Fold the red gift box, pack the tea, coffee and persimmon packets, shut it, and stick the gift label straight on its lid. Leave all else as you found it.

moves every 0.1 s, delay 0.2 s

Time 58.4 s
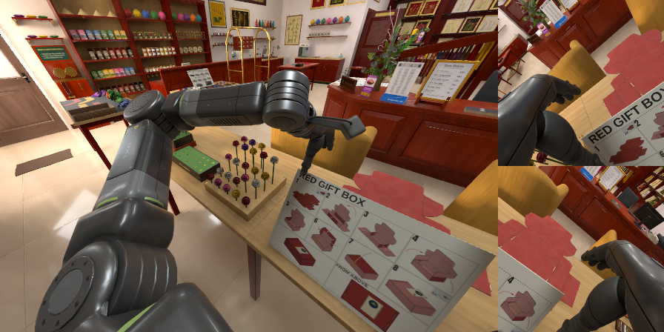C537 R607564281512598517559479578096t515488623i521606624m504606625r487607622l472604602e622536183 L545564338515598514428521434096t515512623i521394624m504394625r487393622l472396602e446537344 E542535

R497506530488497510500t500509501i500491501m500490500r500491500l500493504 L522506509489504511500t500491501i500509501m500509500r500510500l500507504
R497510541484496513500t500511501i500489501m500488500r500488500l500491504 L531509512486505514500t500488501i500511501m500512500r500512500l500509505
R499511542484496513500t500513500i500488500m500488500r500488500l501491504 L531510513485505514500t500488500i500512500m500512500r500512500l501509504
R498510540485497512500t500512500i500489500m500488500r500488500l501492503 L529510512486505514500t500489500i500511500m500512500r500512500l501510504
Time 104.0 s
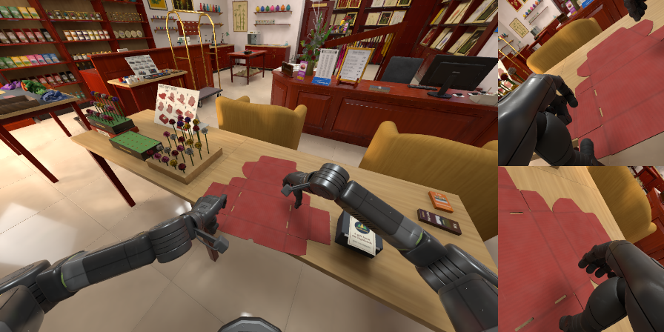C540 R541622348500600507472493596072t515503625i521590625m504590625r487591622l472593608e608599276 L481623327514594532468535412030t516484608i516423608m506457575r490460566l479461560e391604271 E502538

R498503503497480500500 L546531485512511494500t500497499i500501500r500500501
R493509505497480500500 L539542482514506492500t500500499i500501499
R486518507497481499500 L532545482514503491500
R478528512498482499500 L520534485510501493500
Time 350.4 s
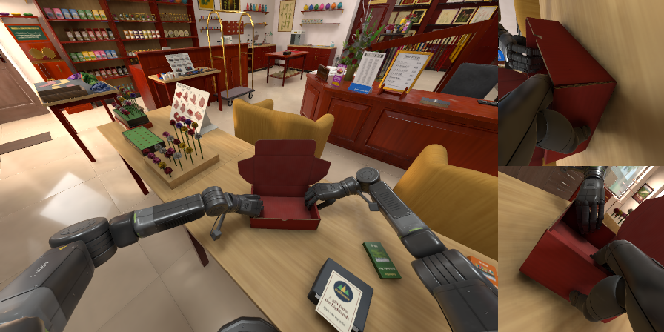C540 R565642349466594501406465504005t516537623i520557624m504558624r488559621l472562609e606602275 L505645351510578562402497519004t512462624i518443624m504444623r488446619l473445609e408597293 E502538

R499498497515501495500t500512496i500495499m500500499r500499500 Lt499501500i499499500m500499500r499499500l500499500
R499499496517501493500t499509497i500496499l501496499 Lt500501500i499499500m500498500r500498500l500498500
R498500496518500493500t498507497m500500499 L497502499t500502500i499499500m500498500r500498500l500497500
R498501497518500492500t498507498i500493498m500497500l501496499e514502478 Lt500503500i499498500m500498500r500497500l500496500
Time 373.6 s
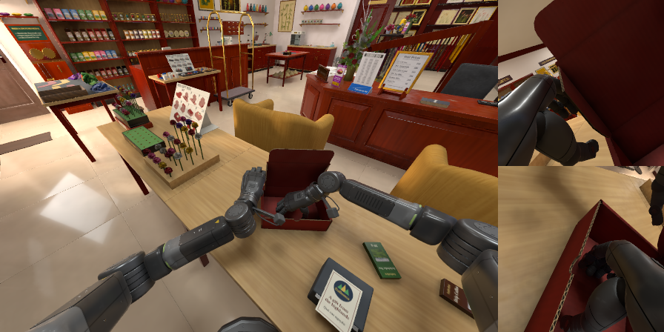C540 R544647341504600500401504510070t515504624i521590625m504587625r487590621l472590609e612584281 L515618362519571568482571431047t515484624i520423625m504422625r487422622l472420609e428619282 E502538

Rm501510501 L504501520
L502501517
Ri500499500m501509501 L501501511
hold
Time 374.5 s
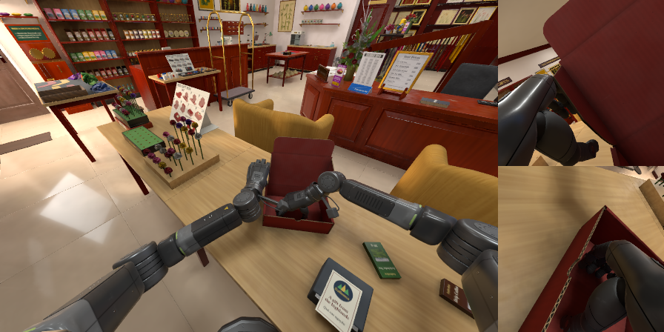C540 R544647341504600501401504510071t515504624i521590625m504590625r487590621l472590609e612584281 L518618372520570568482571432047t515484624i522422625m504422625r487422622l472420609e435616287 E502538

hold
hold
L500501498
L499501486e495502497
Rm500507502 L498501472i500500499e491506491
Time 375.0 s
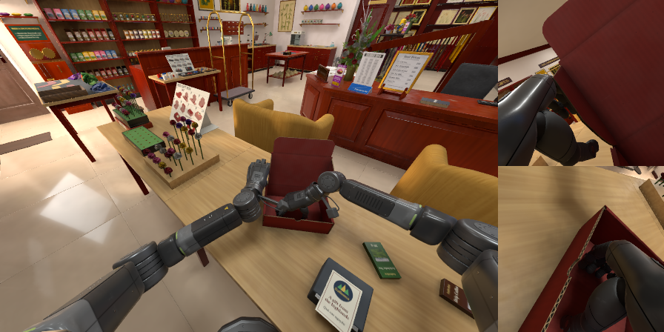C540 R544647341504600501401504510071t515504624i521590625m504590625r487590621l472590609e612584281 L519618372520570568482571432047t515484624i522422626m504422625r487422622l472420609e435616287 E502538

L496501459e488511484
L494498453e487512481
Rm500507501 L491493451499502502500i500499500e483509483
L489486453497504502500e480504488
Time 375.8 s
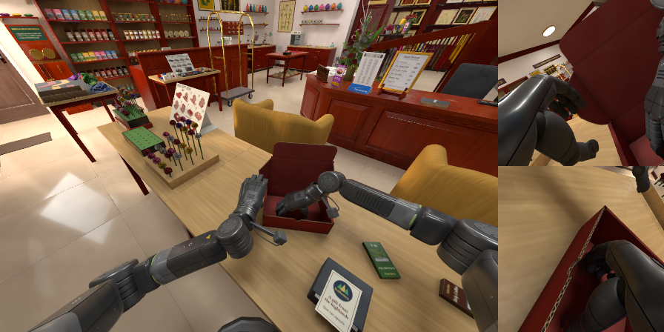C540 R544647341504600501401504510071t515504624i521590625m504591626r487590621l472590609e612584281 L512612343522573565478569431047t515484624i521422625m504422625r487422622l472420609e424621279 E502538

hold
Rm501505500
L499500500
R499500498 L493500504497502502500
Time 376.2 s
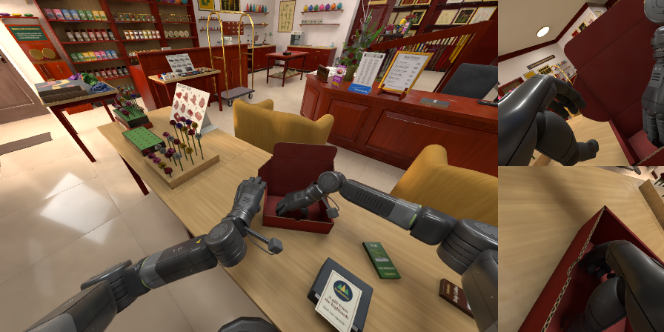C540 R544647341504600501401504510071t515504624i521590625m504590626r487590621l472590609e612584281 L511610338523574563475567430047t515484624i521422625m504422625r487422622l472420609e420620278 E502538

R499491498 L482501512491507505500
R505487498499500499500m500504501 L473501519487511507500
R516487498500502499500m500498500 L469500521485512507500
R525493497500503499500m499495499e515491488 L470501520485512507500
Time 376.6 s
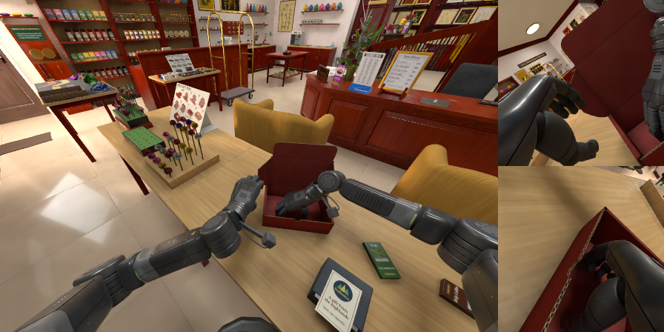C540 R544646340505600500401505510074t515504624i521590625m505595626r487590621l472590609e612584281 L507611341523580556468561427047t515484624i521422625m504422625r487422622l472420609e417618279 E502538

R529497496500504500500e515492487 L470500520485513507500
R524501497 L477501524485512508500
R515507497500502500500m500499500 L488502532485511508500
R507511499 L503504536487510508500
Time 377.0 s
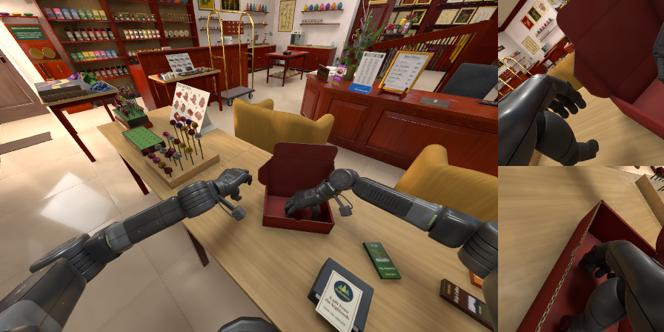C540 R554643339505600500401505514071t515504624i521590625m504590625r487590621l472590609e617580277 L496612348522591535450541424047t515484624i521422625m504422625r487422622l472420609e403603285 E502538

R502513499 L515504535490507507500
R500509500 L522502527494505504500e530486526
L524501516
R500504498 L518500508
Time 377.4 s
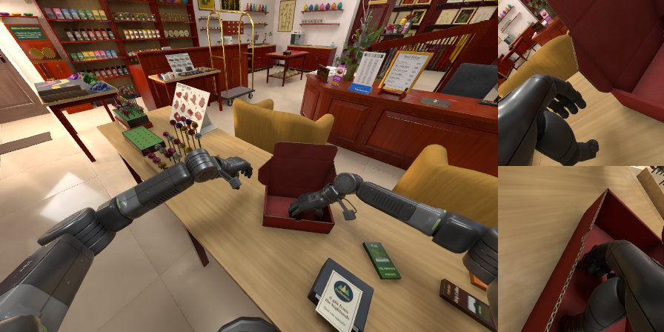C540 R557647339505600500401505515070t515504624i521589625m504589625r487590621l472590609e618582275 L498614362515597518437523425047t515484624i521422625m504422625r487422622l472420609e407592295 E502538

Rm500501501
hold
hold
hold
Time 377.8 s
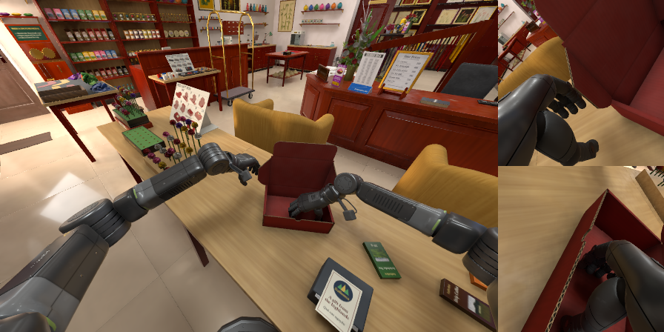C540 R556647339504600500401504515070t515504624i521589625m504589625r487590621l472590609e618582275 L503614365514598517436522426047t515484624i521422625m504422625r487422622l472420609e414590300 E502538

Rm500502501 L506501490505496496500
L512504482510491493500
L516505476514489491500
Ri499501500 L517504479514489491500
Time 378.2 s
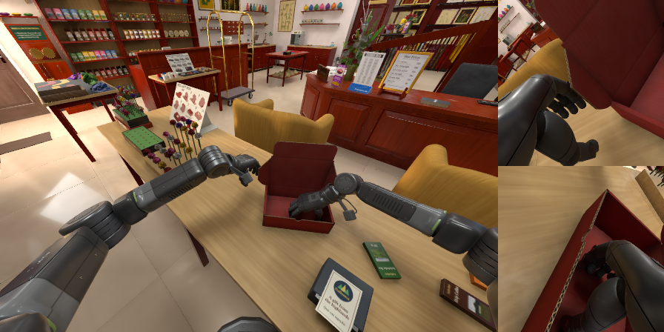C540 R556647339504600500401504515070t515504624i521589625m504589625r487590621l472590609e618582275 L505615363517596521440527425047t515484624i521422625m504422625r487422622l472420609e414591299 E502538

Rm499503501 L519504483514489491500
Ri499502500 L520504488514488492500
L522505491515488493500
L524505493515489493500
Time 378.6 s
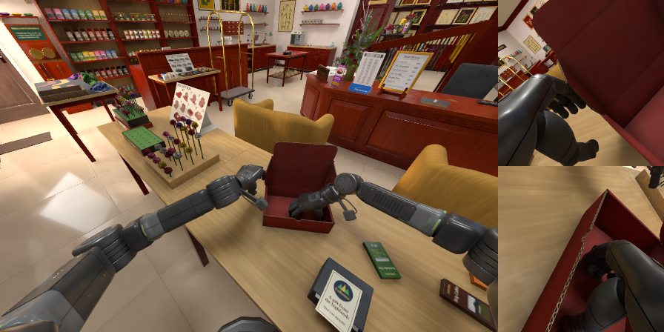C540 R556647339504600500401504515070t515504624i521589625m504589625r487590621l472590609e618582275 L512616357523588541456547424047t515484624i521422625m504422625r487422622l472420609e417604292 E502538

L528506496516489493500
Rm500503501 L529505500515490495500e538523484
L521503500510494497500
Rm500504501
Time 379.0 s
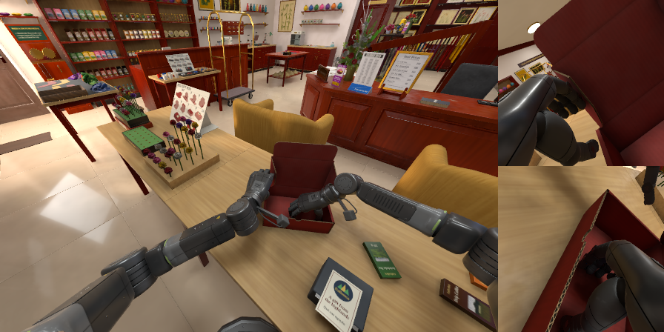C540 R557647339504600500401504515070t515504624i521590625m504589625r487590621l472590609e618582275 L521618356523575562474566429047t515484624i520423625m504422625r487422622l472420609e429618285 E502538

Ri500501500 Li502500501
L500500500
hold
Ri501500500 L505500505i501499500
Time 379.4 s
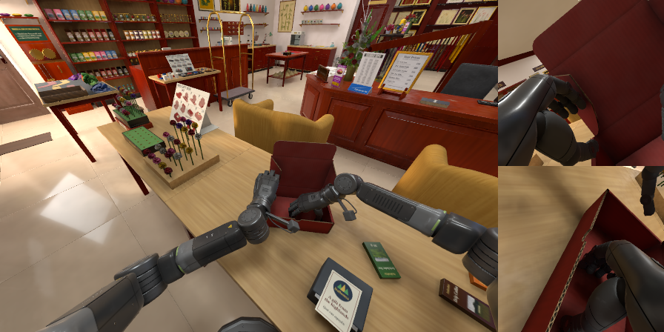C540 R556647340504600500401504515071t515504624i521590625m504589625r487590621l472590609e618582275 L525618356522571567478571433047t515484624i521423626m504422625r487422622l472420609e435621282 E502538

Rm500504502 L513500513
L517500520i500498500
L516499523
L510499523
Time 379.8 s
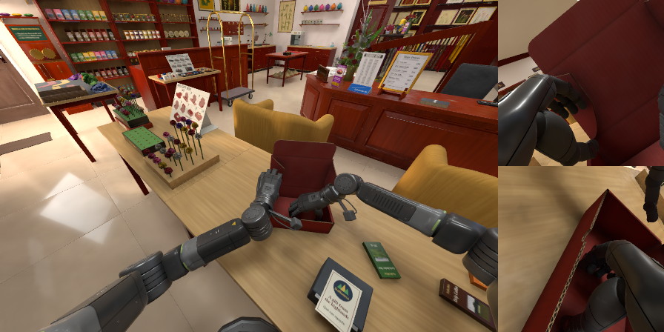C540 R557647340504600500401504515071t515504624i521590625m504589625r487590621l472590609e618582275 L528618359522571567478571433047t515484624i522424626m504422625r487422622l472420609e438621283 E502538

L505499521i500497500
L501500518e505492509
L499499516
Rm500504501 L498499513
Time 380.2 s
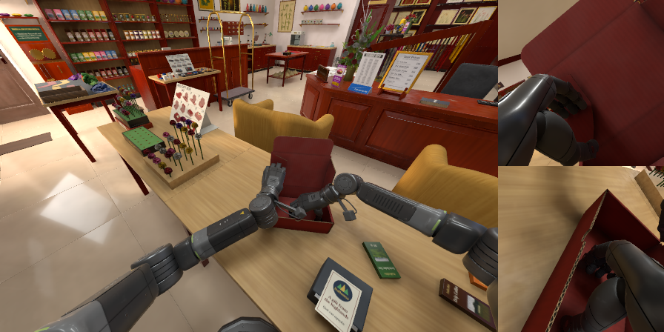C540 R556647340504600501401504515071t515504624i521590625m504590626r487590621l472590609e618582275 L532618367522571567477570433047t515484624i522423626m504423625r487422622l472420609e444618287 E502538

Li499496500
Lm500499501
L498500501500499500500i499495500
hold
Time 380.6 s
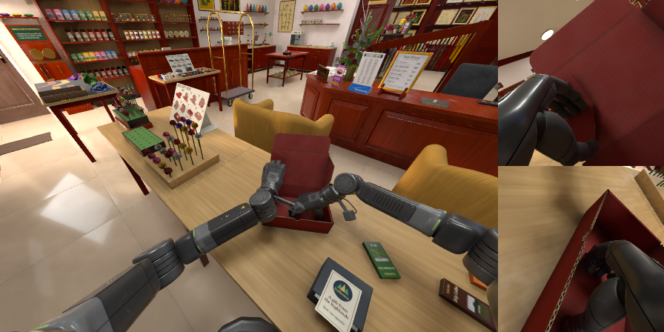C540 R556647340504600501401504515071t515504624i521590625m504590626r487590621l472590609e618582275 L533618371523571567477571433046t515484624i521424625m504423625r487422622l472420609e445616289 E502538

Rm500503500 Li500495500
hold
Rm501503500
Li500496501
Ri499499500
Rm501502501 L498500493
L496500480
L494500467
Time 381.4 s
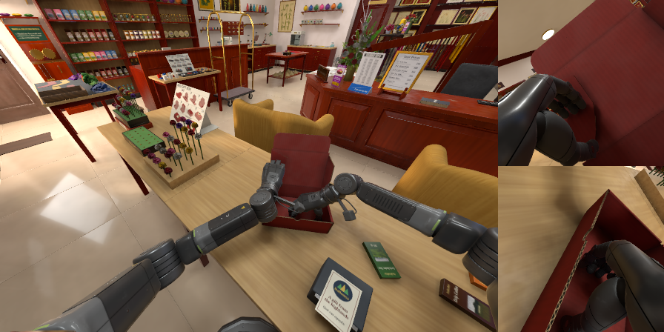C540 R556647340504600501401504516072t515504624i522590625m504591625r487590621l472590609e618582275 L532618371522571567478571433047t515484624i521422625m504422626r487422622l472420609e445616289 E502538

L491500458e485514484
Rm501502501 L489495453499501500500m500500499e482512485
L487489454498503501500i501500500e480508488
Rm501501501 L485482455497504501500i500501500e480504491
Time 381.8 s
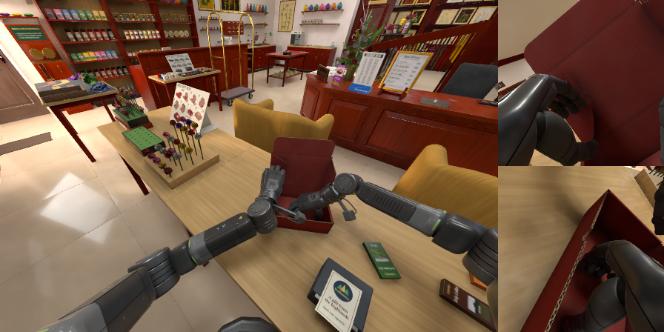C540 R556647340504600500401504515071t515504624i521590625m504590625r487590621l472590609e618582275 L531618361522571567478571433049t515484624i521419626m504422626r487422622l472420609e441620284 E502538

L484477456496505502500i500503499e480501494
L486481465497504501500e485499497
L492489481498503501500e492499499
Rm501501502 L497497493e497500500
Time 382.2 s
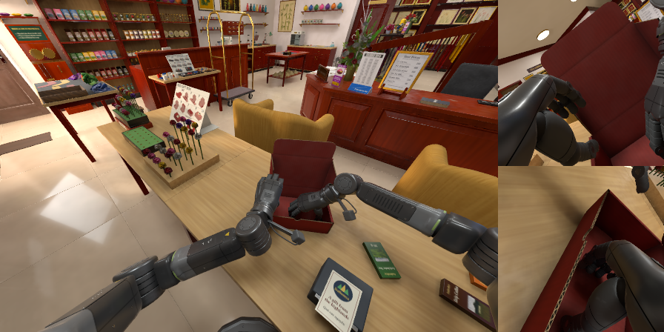C540 R556647340504600501401504515071t515504624i521590625m504590625r487590621l472590609e618582275 L525612343524573564474568432048t515484624i521420626m504422625r487422622l472420609e434622281 E502538

hold
hold
L509481508503500498500t500503500i500497500m500497500r500496500l500497500
L518463516506501497500t500509500i500491500m500491500r500491500l500491500
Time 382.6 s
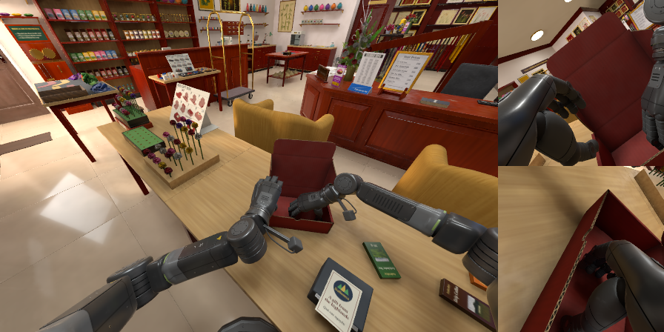C540 R556647340504600501401504516071t515504624i521589625m504590626r487590621l472590609e618582275 L524610339525574562472567431048t515484624i521422625m504422625r487422622l472420609e432622281 E502538

L524451523509501496500t500514500i500486500m500486500r500486500l500488498e527482525
L522453525509501496500t500515500i500486500m500485500r500486500l501488497e524480525
Rm500501500 L517454530508500496500e520478524
L511458534507500496500l500494498e516477522
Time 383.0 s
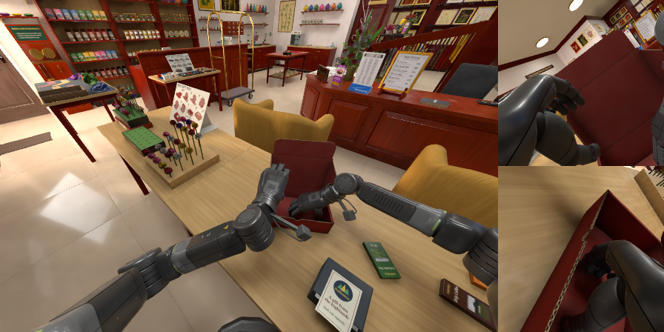C540 R556647340504600501401504516071t515504624i521589625m504590626r487590621l472590609e618582275 L530599344528569566473572436064t515492624i521413625m504414625r487413622l472410609e438618286 E502538

L507465542506500497500m500499500e511477520
L507477547506500497500e510480516
Rm500500501 L506493549505500498500e509486511
Ri501501500 L506508544505500498500e508494504
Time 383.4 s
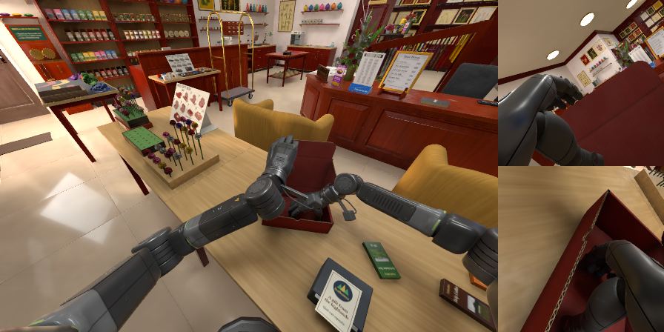C540 R556647340504600501401504515071t515504624i521589625m504590625r487590621l472590609e618582275 L536582358531561573477579443083t515502624i521405625m504404625r487404622l473404606e445609295 E502538

L503520525504501498500
L500526505504501499500
L497525488503500499500
L496518481
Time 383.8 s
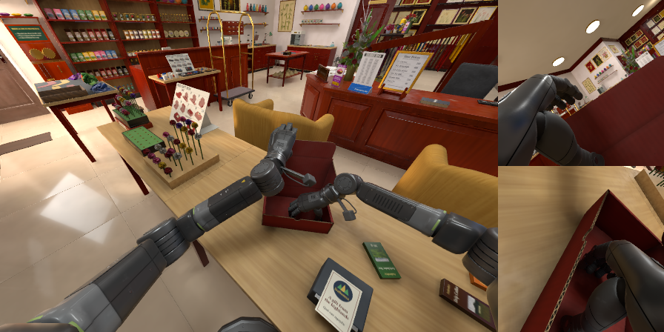C540 R556647340504600500401504515071t515504624i521589625m504590625r487590621l472590609e618582275 L538583374533556576479583448083t515502624i521405625m504404625r487404622l473403606e448606297 E502538

Rm501500501 L495510476501500500500
L495507472i500502501
L495505471i500505501l500501501e491511490
L495505470i500506502l500502501e492510490
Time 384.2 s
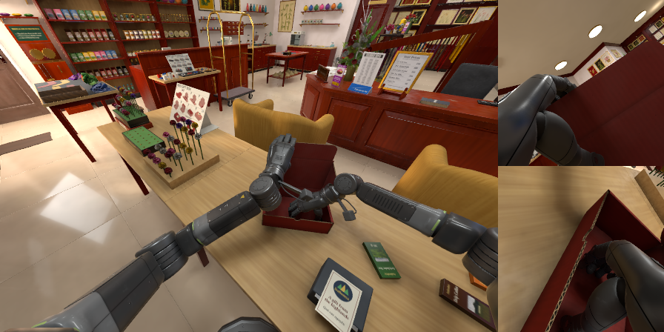C540 R556647340504600501401504515071t515504624i521590625m504590625r487590621l472590609e618582275 L537590368534553578479585451085t515502624i521400624m504404625r487404622l472403606e446613292 E502538

L495506470498500501500i500508502l500502501e493509490
Ri499500500 L495509469496500502500i500507502e494510490
L495510471494500503500i501507502e496508491
L496513472492500504500i501507501l500499500e497507492
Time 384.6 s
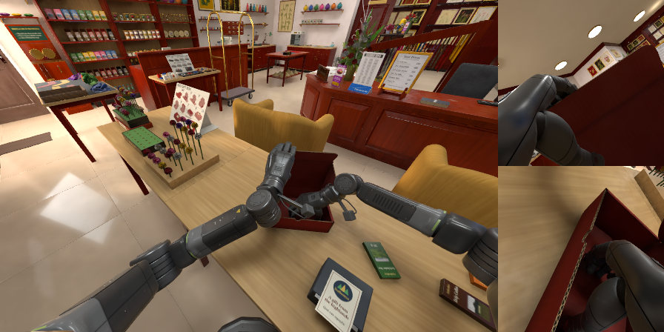C540 R556647340504600501401504515071t515504624i521590625m504589625r487590621l472590609e618582275 L535591357533554578479584451085t515502624i521401625m504404625r487404622l472404606e443617288 E502538

L496516475489500505500i501507501e498505494
L496521479487500506500e500504496
L497524490486500506500e501501500
L498526499486500506500i500509502
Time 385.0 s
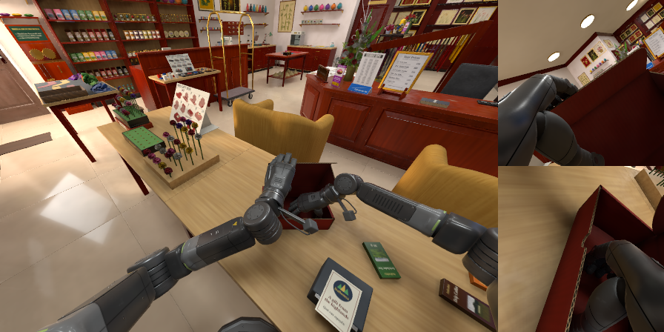C540 R556647340504600501401504516070t515504624i521589625m504589625r487590621l472590609e618582275 L534596347531562572476578442084t515502624i521402625m504404625r487404622l472404607e442620285 E502538

Rm501502501 L499524507489500505500i500510502
Ri501501500 L500521511m500503501
L500515509
Li500496499m500507501r501502500
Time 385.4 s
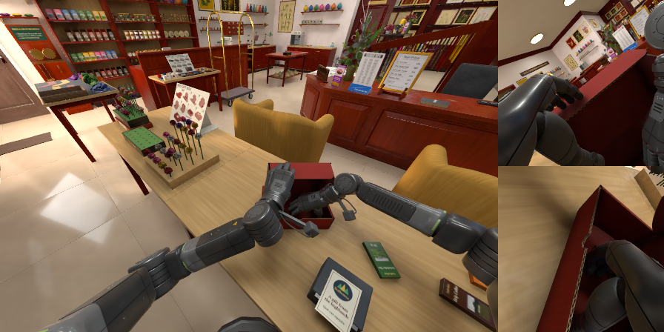C540 R556647340504600501401504516070t515504624i520589625m504589625r487590621l472590609e618582275 L533604345526574562471567432084t515502624i521407626m504401624r487403622l472405607e443619285 E502538

Li500494499m500507501
Rm501503501 L498501500i500494499m500507501r501502500
L498488495m500507501r500501500
L497472490m500507500
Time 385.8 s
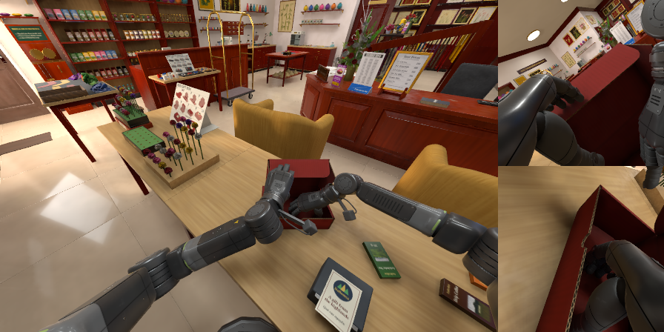C540 R556647340504600501401504516070t515504624i521590625m504589625r487590621l472590609e618582275 L533607346526575561470566431083t515502624i521407626m504401625r488403621l472405607e443620285 E502538

L498457491497500501500m500505500r499499500e513483518
L497451497495500502500e516475525
Rm501504501 L488449505493500503500m500501500e513470527
Rm500504502 L476454508491500503500m500497500e502469526
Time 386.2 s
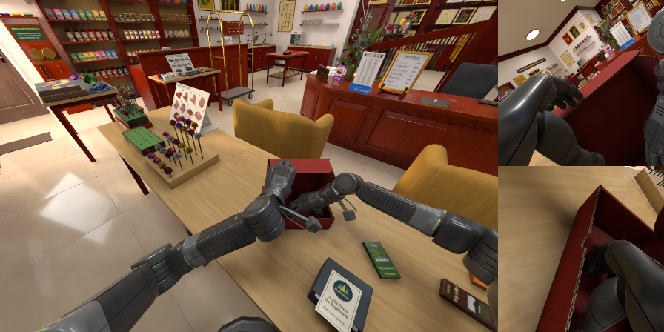C540 R556647340504600501401504516071t515504624i521590625m504589625r487590621l472590609e618582275 L533598343525577559470564430082t515502624i521404626m504407625r488404622l472405607e445617288 E502538

L460465509490500504500m500496500e477465526
L448475508490500504500e455461524
Ri500499500 L442482508491500504500e450468515
L445485507491500503500m500499500e458478507
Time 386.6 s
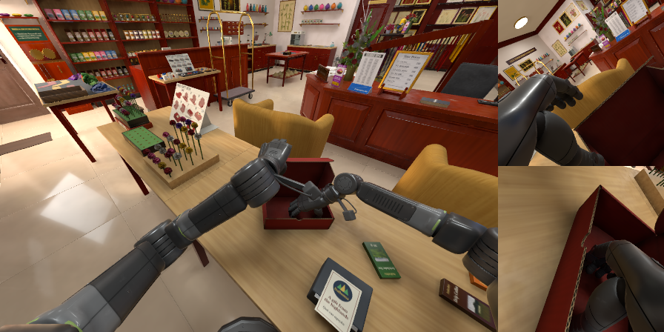C540 R556647340504600501401504515071t515504624i521590625m504589626r487590621l472590609e618582275 L524581346522584550467555423082t515502624i521404626m504406626r487403622l472404607e445605298 E502538

Rm500505501 L465490503494500502500
L485495501
hold
Rm500506500
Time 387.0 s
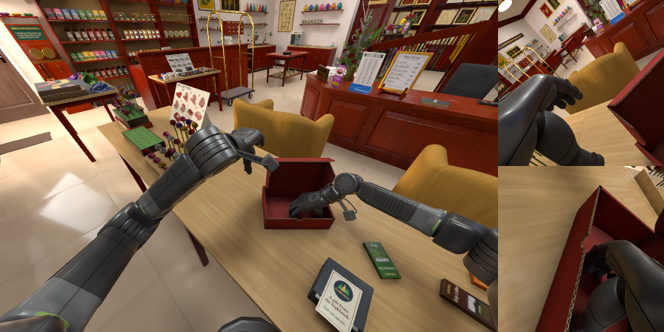C540 R557647340504600501401504515070t515504624i521590625m504588626r487590621l472590609e619582275 L505575348518590541465544418083t515502624i521404626m504404626r487403622l472404607e429595302 E502538

hold
hold
Rm500505501
L498499500
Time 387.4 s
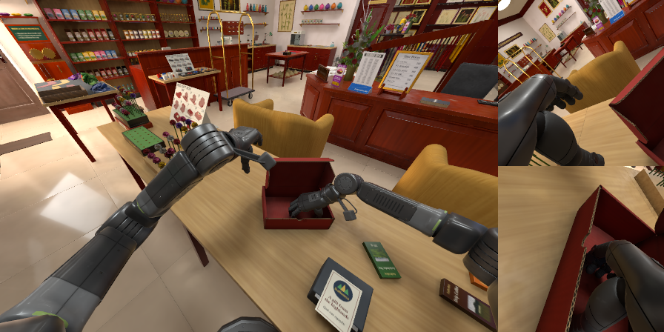C540 R557647340504600501401504515071t515504624i521589625m504590625r487590621l472590609e618582275 L505575348517590540465544417083t515502624i521404626m504404626r487403622l472404607e428595302 E502538

Ri499500500
hold
L498500499
Rm500506501
hold
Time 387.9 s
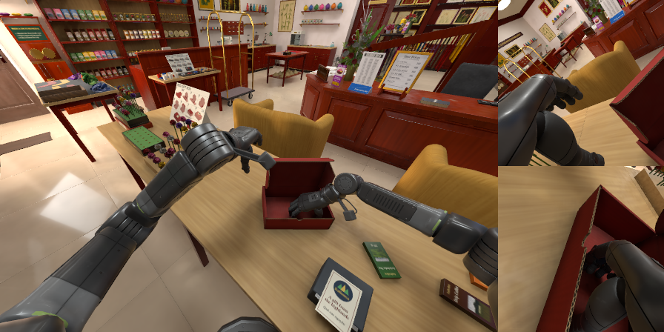C540 R557647340504600500401504515071t515504624i521589625m504590625r487590621l472590609e618582275 L505575348517590540465544417083t515502624i521404626m504404626r487403622l472404607e428595302 E502538

R499494499499498498500t500506500i500494500m500496501r500494500l500495500 L502507492498498500500t500493501i500504500m500505500r500506500l500505502
R500476500499494498500t500512500i500488500m500489500r500488500l500489500 L509522477495495501500t500487501i500510500m500511500r500511500l500511502
R500458503499492499500t500512500i500488500r500487500l500490500 L515535465493492502500t500488500i500511500m500512500r500512500l500512502
R502448504500491500500t500511500i500488500m500488499r500488500 L517540459492491503500t500491500i500510500m500512500r500512500l500511500e515507498
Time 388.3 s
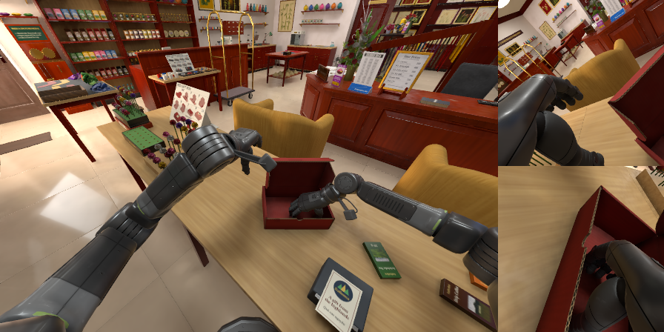C540 R557646339505600500401505514066t515507624i521586625m504589626r487587621l473586610e618582275 L505577346517591539466542416078t515499625i521407626m504407626r487406622l472407608e429595302 E502538

R502455501499497501500t500510500i500490500m500488500r500490500l500493499 L517540459492490503500t500492500i500511500m500512500r500512500l500512500e508495504
R502468499498506504500t500509500i500495500m500495500r500495500l500496500 L517540462492491502500t500490500i500511500m500512500r500512500l500511500e507487508
R502482497496514506500t500502500i500496500m500495500r500496500l500496500 L519541470491494498500t500491500i500512500m500507500r500510500l500505500e506492506
R503490496496518507500t500503500l500497500 L523540483489498492500t500491500i500506500m500506500r500505500l500503500e503506498
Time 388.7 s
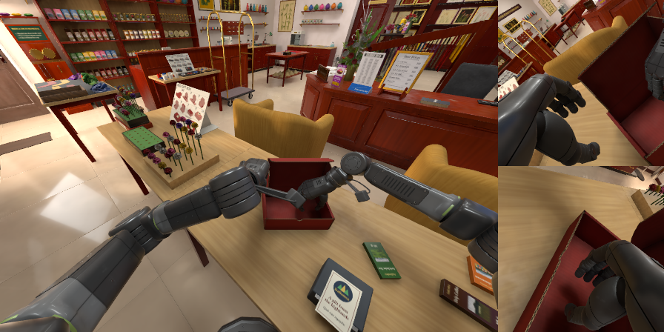C540 R558629341504600499400504506036t515521624i521571625m504572625r487572621l473575609e619576277 L511594331509595531476533409049t515486625i521421626m504423626r487422622l472424609e434599301 E502538

R502494494496519507500t501504499i500496500 L526536497489502487500t500496500i500505500r500503500l500501500e498519489
R502496494496519507500t500501500i501500500 L526531507490505483500t500500499m500501500e494524483
R502496494496519507500t500504500i500498500m500499500 L524526513491506482500t500495499i500504499m500502499e493527480
R502496494496519507500t500499500i500501500 L523526515491506481500t500498500i500500499m500501500e495528478
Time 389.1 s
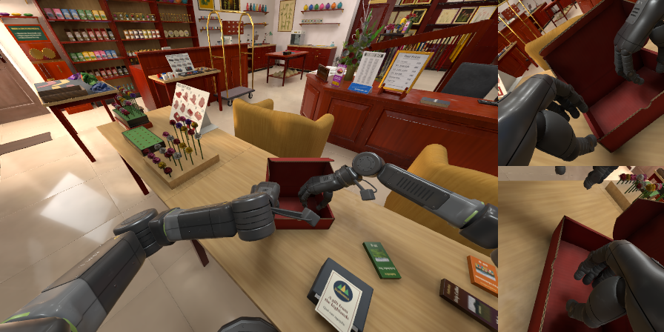C540 R558625339494600495405496530028t515525624i521568625m504569625r487569621l473572609e623574271 L521609325519596518480522404032t515477625i521430626m504430626r487430622l472428609e435600301 E502538

R501496494496519508500 L522528514493506483500i500499500
R502496494496519508500t500498500 L517530511495505486500
R502496494496519507500 L511532508497504491500
R502496494496519507500 L504531504
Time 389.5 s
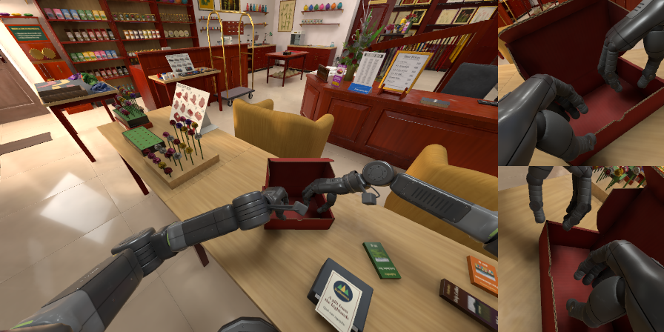C540 R559624337482598492416489554028t515525624i521568625m504569625r487569621l473572609e627574264 L532620330541591505477516404029t515475625i521431625m504431626r487430622l472428609e433610293 E502538

R501497493496520507500 L500530502500500498500
R502497493496519507500 L498529500
R502496493497519507500 L498523500
R502496494497519507500e508490483 L499512500
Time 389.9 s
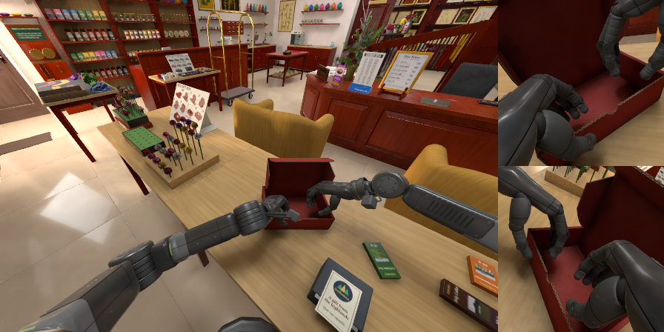C540 R559623335470595493435485574029t515524624i521569625m504569625r487569621l473572609e631572257 L534632332547588502476515404030t515475625i521431626m504431626r487430622l472428609e432616288 E502538

R502496494496519507500
R502496494496519507500
R501501494496518507500
R501509494497516506500 L499499499
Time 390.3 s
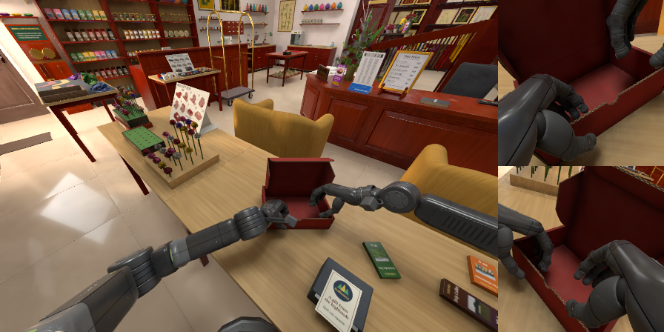C540 R560621333460592498458484589029t515524624i521569625m504569625r487569621l473572609e634569250 L534637332547588502476515404030t515475625i521431626m504431626r487430622l472429609e431618285 E502538

R500518496497512504500 L499499499
R499525498
R499529500500502501500
R499530501
